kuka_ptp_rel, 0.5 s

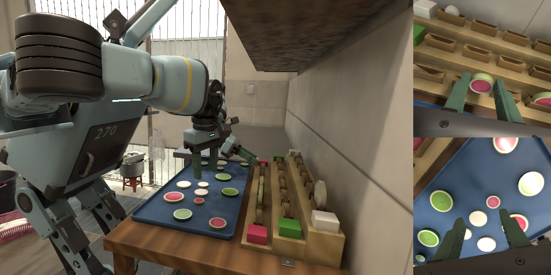R joints 131 33 -101 109 98 -78 -77, 474 -105 99, 2 9 -100, -48 -87 -9, 51. L joints 125 28 -116 117 20 -80 -66, 593 110 81, 88 3 -47, 5 -100 4, 35. Torso joints 374. Base. Camera 619 -645 310, -25 94 -21, 96 27 3

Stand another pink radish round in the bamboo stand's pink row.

R: PTP_REL {A1 -8.73, A2 -4.94, A3 -0.01, A4 -11.06, A5 10.85, A6 1.83, A7 -3.08}
L: PTP_REL {A1 -1.89, A2 1.73, A3 -3.62, A4 -2.30, A5 -10.81, A6 2.19, A7 1.12}
L: GRIP(32.7)
SET_torso({t1 -0.9})
